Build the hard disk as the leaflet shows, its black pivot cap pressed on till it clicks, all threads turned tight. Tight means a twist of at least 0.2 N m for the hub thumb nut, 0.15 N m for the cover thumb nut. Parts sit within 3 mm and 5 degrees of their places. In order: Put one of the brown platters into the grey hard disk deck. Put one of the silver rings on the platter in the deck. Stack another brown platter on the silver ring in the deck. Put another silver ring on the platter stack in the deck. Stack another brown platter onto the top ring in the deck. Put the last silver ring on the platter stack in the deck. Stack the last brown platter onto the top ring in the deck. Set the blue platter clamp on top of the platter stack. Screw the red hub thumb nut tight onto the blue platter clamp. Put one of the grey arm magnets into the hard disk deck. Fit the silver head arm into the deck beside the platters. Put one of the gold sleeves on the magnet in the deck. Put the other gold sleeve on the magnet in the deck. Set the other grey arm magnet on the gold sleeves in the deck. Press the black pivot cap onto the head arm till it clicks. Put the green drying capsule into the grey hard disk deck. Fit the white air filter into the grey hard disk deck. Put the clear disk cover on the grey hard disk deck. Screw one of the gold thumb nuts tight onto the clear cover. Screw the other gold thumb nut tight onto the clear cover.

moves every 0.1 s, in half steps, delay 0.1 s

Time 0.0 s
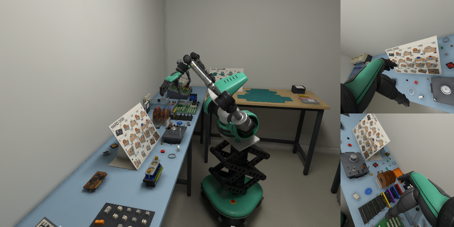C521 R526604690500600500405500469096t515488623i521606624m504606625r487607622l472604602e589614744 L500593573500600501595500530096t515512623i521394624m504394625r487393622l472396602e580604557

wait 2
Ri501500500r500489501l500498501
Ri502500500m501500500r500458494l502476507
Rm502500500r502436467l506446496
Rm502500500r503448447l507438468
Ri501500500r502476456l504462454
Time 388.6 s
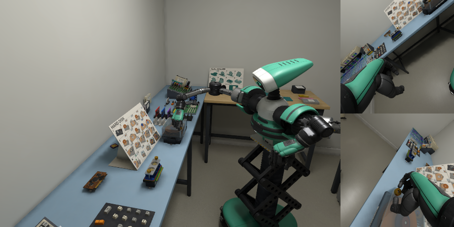C521 R515664587500600501484501401016t517525606i517569607m507544574r490541566l478539559e584613658 L610634436500600500597500476021t515478625i515428626m507457574r490460566l479461560e712605445

R499500498501380498500
R501500498502380499500e433496387
R503500497502398501500
R502498499502444501500e476488445
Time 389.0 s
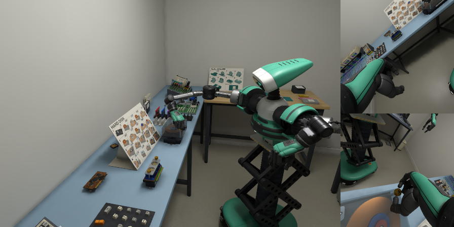C521 R515664586500600499566499425016t517525606i517569607m507544574r490541566l478539559e569615638 L610634436500600500597500476021t515478625i515428626m507457574r490460566l479461560e712605445

R501498502
R499498504502498501500
hold
hold
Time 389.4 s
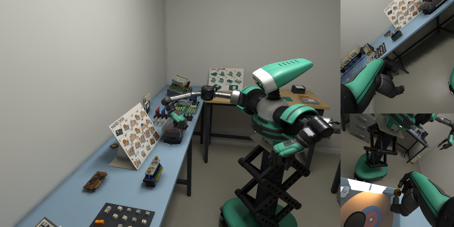C521 R515663586500600499582500443016t517525606i517569607m507544574r490541566l478539559e567613631 L610634436500600500597500476021t515478625i515428626m507457574r490460566l479461560e712605445

Rt501504500i501496500
R500498500t501505500i501495500
hold
Ri500495500
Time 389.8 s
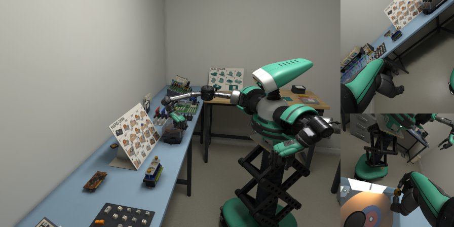C521 R515664586500600500583500443012t517528606i518566607m507544574r490541566l478539559e566613631 L610634436500600501597500476021t515478625i515428626m507457574r490460566l479461560e712605445

Rt500497500i500495501
Ri499500500
Rt500501499i500499499m500500499
Rt500505498i501496497m500500497r500500497l501501498
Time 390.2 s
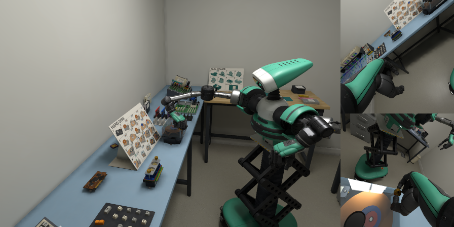C521 R515663586500600500583500444011t517527607i518563608m507544574r490541566l478539559e566613631 L610634436500600501597500476021t515478625i515428626m507457574r490460566l479461560e712605445

Rt500507498i501494497
Rm500500497r500500497l501501497
R499500502500518500500t500506498i501493497m500500497r500500497
R499500502500564500500m500500497l500500498
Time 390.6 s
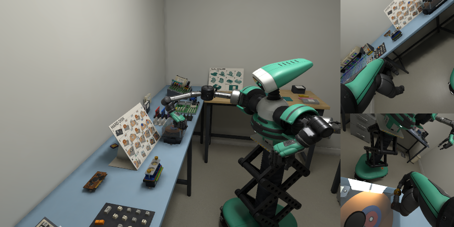C521 R515664586500600500582500443008t517530606i518562607m507544571r490541563l479540557e566613631 L610634436500600501597500476021t515478625i515428626m507457574r490460566l479461560e712605445

R499500502500602500500t501506498i501492497m500500497r500500497l500500498e547498595
R499500504500616500500m500500497l500500498
R499500504499618502500m500500497r500501497l500501498
R499500504499618502500e573494586
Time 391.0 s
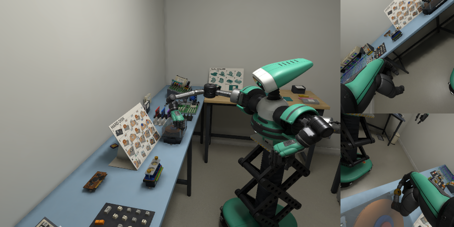C521 R515664586500600501534501406007t517531606i518563608m507544568r490540560l479540554e575613647 L610634436500600501597500476021t515478625i515428626m507457574r490460566l479461560e712605445

R501500504498612501500m500500497r500501497l500501498
R501500502498602501500
R501498502498592501500
R501498502498588501500m500501499r499501499l500501499
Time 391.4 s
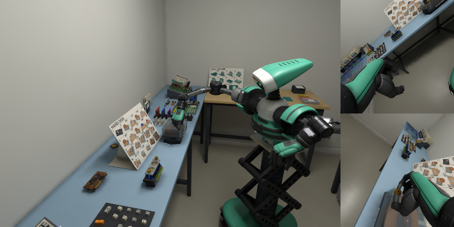C521 R514664586500600501455501411007t518531606i518563608m507544564r490541557l478541552e588612662 L610634436500600501597500476021t515478625i515428626m507457574r490460566l479461560e712605445

R501500502500588500500
R502498501500588500500e495488496
R502498501500596500500
R504500501502604501500
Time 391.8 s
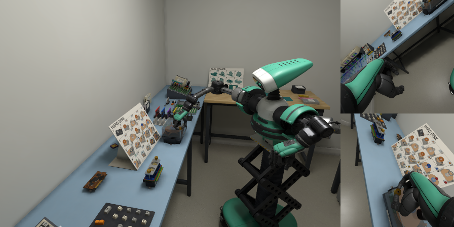C521 R515664587501600500410500457008t518531606i518563608m507545563r490542556l478542551e591611663 L610634436500600501597500476021t515478625i515428626m507457574r490460566l479461560e712605445

R504500501502610501500
R502500501502616501500
R502500501502618501500e433474416
R502500501502620501500
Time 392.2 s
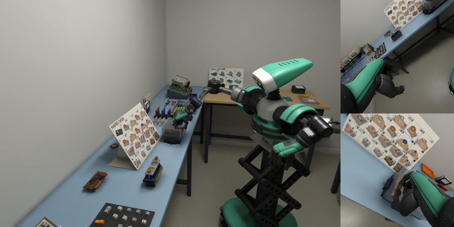C521 R515664587500600499406501534008t518531606i518563608m507545563r489542556l478542551e581607654 L610634436500600500597500476021t515478625i515428626m507457574r490460566l479461560e712605445

R502500501502620499500e445484403
R502500501502618499500e456476402
R502500501502618499500e468466403
R502500501502618501500e476474410 Le499500502
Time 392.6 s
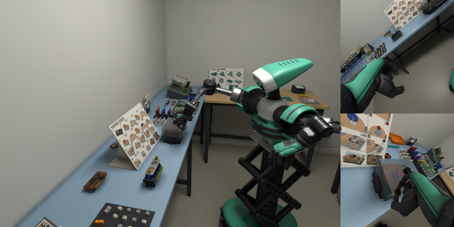C521 R515664587500600500466500594008t518531606i518562608m507545563r489542556l478542551e569603634 L610634436500600500597500476021t515478625i515428626m507457574r490460566l479461560e712605445

R500500500500588500500
R500500500500542500500
hold
hold
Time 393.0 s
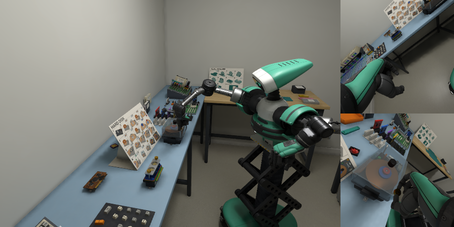C521 R515664586500600500528500596008t518531606i518562608m507545563r489542556l478542551e566600621 L610635436500600500597500476021t515478625i515428626m507457574r490460566l479461560e712605445

Rt500503498i501495498r500501500
R502500501500498500500t500502499i501498499
R502500501500490500500t500499500i500499500r500499500e503490505
R499500502500450500500i500501500r500499500e512478522
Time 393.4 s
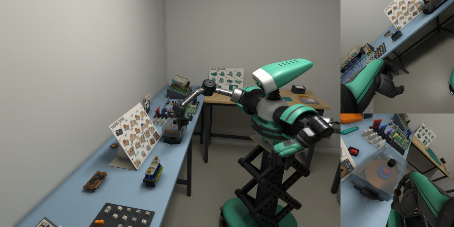C521 R515664586500600500527500596008t518530606i518562608m507545563r490543556l478542551e565601621 L610634436500600501597500476021t515478625i515428626m507457574r490460566l479461560e712605445

R499500502498408499500t499498500i499502500
R501500502498386499500t499497500i499502500
R501496502499382502500t499496500i499504500e538484584
R499498502499382502500t500496500i500505500m500499504r500498502l500500502
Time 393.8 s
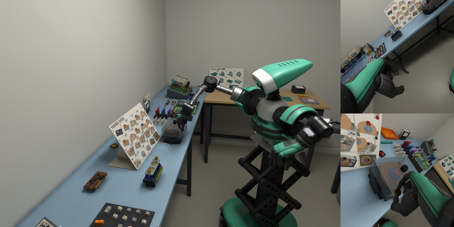C521 R515664587501600500461500592012t517528606i517565608m507545563r490542556l478542551e570597630 L610634436500600501597500476021t515478625i515428626m507457574r490460566l479461560e712605445

R500498500500382500500t500498500m500498507r500499506l501498504
R500500500500382500500i500502500m500498507r500499505l501497506
R498500499498384499500m500500506l500498503
R498498501498388501500m500501504r500500502l500500502
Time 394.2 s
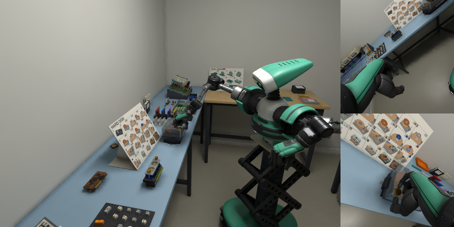C521 R515664587501600501404500529016t517525607i517569608m507542570r490540561l478540556e580599650 L610634436500600501597500476021t515478625i515428626m507457574r490460566l479461560e712604445

R498498501498394501500m500501503r500500502l500500502
R498498501498402501500
R498500501498412499500r500500502
R495500503498416499500r500500502l501500501
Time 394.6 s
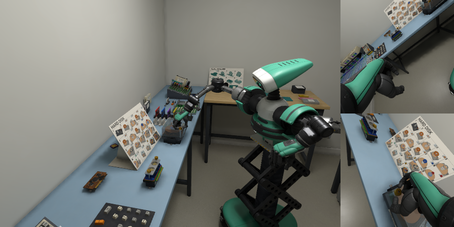C521 R515664587500600501411500455017t517525607i517569608m507544574r490540563l478540558e590607663 L610634436500600501597500476021t515478625i515428626m507457574r490460566l479461560e712604445

R496500501500416500500r500500502
R498500501500414500500l501500501
R498500499500408500500r500500501l500499501e467524476 Le502500501
R498500499498396499500
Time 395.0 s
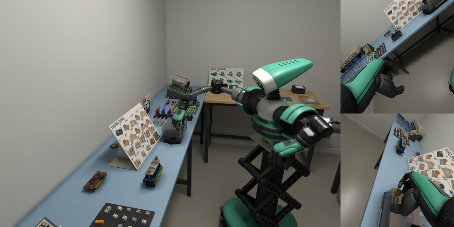C521 R515664587500600501455501411017t517525607i517569608m507544574r490540565l479540559e589610662 L610634436500600500597500476021t515478625i515428626m507457574r490460566l479461560e712604445

R500502500499386498500
R499500498500382500500
R499500496500380500500
R501500498501380498500
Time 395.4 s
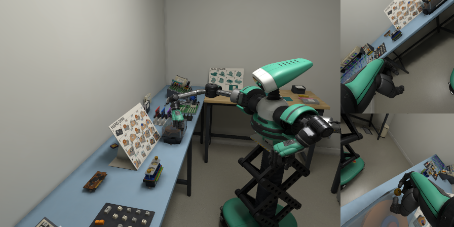C521 R514664586499600500536500407017t517525607i517569608m507544574r490540566l478539560e577614650 L610634436500600500597500476021t515478625i515428626m507457574r490460566l479461560e712604445

R502500499501396498500e448492398
R502498499502440499500
R501496502504480501500
hold
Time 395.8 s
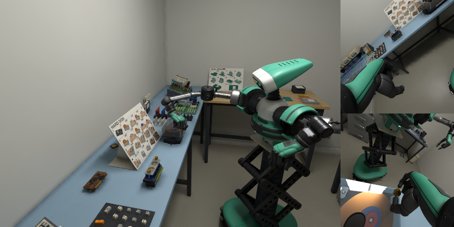C521 R515664585500600499582499443016t517525606i517569608m507544574r490540566l478539560e567614632 L610635436500600501597500476021t515478625i515428626m507457574r490460566l479461560e712605445

hold
hold
Rt500501500i500499500
Rt500505500i500495500
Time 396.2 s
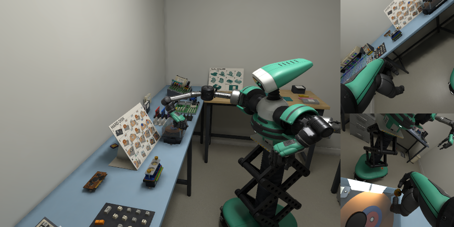C521 R515664586500600500582500443016t517525606i517569608m507544574r490540566l478539560e567613632 L610634436500600500597500476021t515478625i515428626m507457574r490460566l479461560e712605445

hold
R500500500i500495500
Ri501495500
Ri501495500
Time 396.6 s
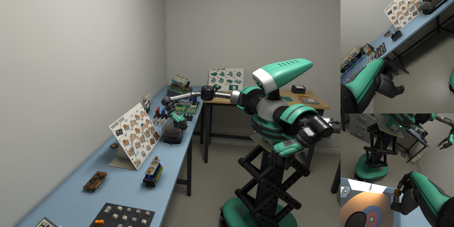C521 R515664586500600500582500443009t517529607i518564608m507544574r490540566l478539560e566613631 L610634436500600500597500476021t515478625i515428626m507457574r490460566l479461560e712605445

Rt500498499i500498499
Rt500501498i500497497m500500499r500500498l501501498
Rt501505497i501495496m500500497r500500497
R498500501500534500500i501494497l501501497
R498498501500582500500t500506499i501493498m500500497r500500497
R499498504499610502500t500505499i501492497m500500497r500500497l500500498e557494604
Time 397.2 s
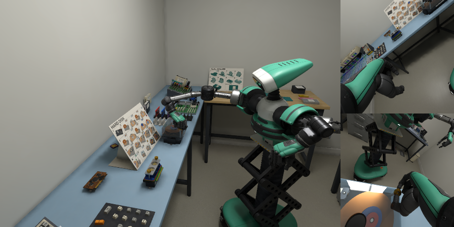C521 R515664586500600500577500436008t518530605i518562607m507544571r490540563l479540557e567614634 L610634436500600501597500476021t515478625i515428626m507457574r490460566l479461560e712605445

R499498504499618502500m500500497l500500498
R499500504498618499500m500500497r500500497l500500498
R499500504498616501500
R501498502498608501500m500500497r500501497l500501498e563494562
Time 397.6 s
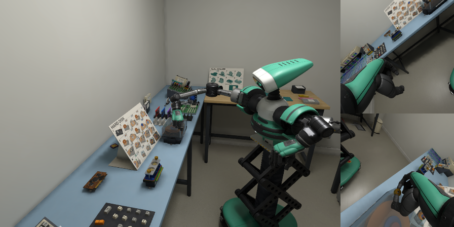C521 R514664586500600501504501400007t518531606i518562608m507544568r490540560l479540555e580613654 L611634436500600501597500476021t515478625i515428626m507457574r490460566l479461560e712604445

R501498502498598501500
R501498502498590501500m500500497r500501498l500501498
R501498502499588502500
R501498502500588500500
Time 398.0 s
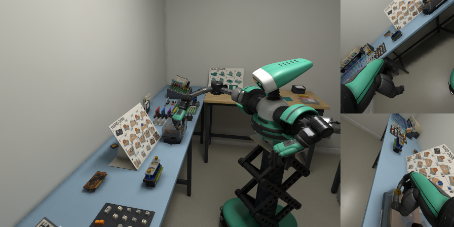C521 R515664586500600500436500423007t518531606i518563608m507544565r490541558l478541553e590612663 L610634436500600501597500476021t515478625i515428626m507457574r490460566l479461560e712604445

R502498501500592500500m500501499r500501499l500501499
R502498501500598500500
R504498501500606500500
R504498501502614501500r500501499
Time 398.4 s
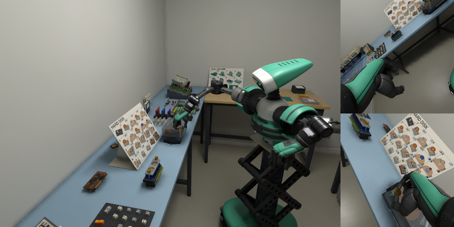C521 R515664587501600500402501481008t518531606i518563608m507544563r490542557l478542551e588611662 L610634436500600500597500476021t515478625i515428626m507457574r490460566l479461560e712604445

R502498501502618501500e433476422
R502500501502618501500e434470410
R502500501502620501500
R502500501502620499500e449484404
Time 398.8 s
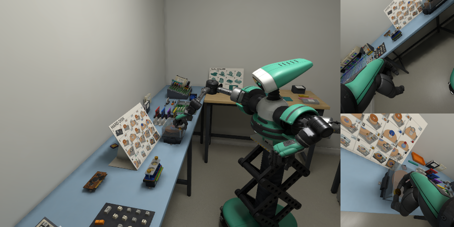C521 R515664587500600499421501561008t518531606i518562608m507545563r490542556l478542551e576606647 L610634436500600500597500476021t515478625i515428626m507457574r490460566l479461560e712605445

R502500499502618499500e460464401
R502500499502618499500e472458402
R502500501502610501500e481474415 Le501502498
R502498501502570501500
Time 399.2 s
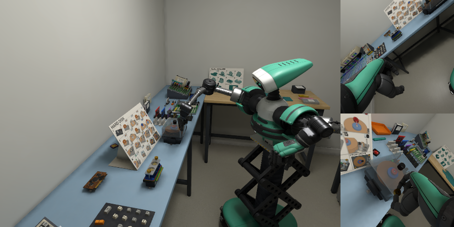C521 R515664586500600500497500600008t518530606i518562608m507545563r490543556l478542551e567600626 L610634436500600500597500476021t515478625i515428626m507457574r490460566l479461560e712604445

R502498501500526500500
hold
Rt499504498i501493497
Rt499502499i501496498
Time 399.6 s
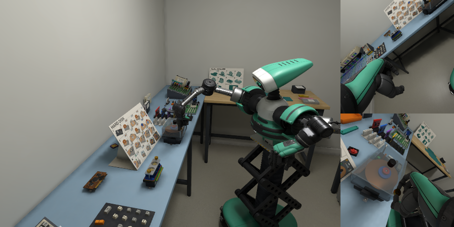C521 R515664586500600500528500596008t518530607i518562608m507545563r490543556l478542551e566599620 L610634436500600501597500476021t515478625i515428626m507457574r490460566l479461560e712605445

R500500500500498500500t500501499i500499499
R502500501500490500500t500499500i500501500
R501500502500458500500t500498500i500501500
R501500502500422500500t500497500i500502500e519476543
